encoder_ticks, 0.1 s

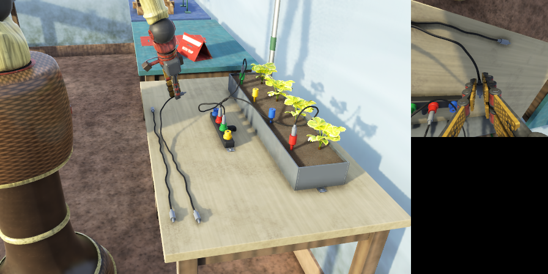R joints 21 32 23 108 73 20 -85, 571 -113 113, 29 24 -93, 7 96 27, 12. Torso joints 361. Base. Camera -36 -1260 670, 47 73 -50, 84 -54 2
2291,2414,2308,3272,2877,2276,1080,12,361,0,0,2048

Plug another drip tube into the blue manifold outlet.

2315,2391,2347,3263,3006,2303,1102,0,361,0,0,2048
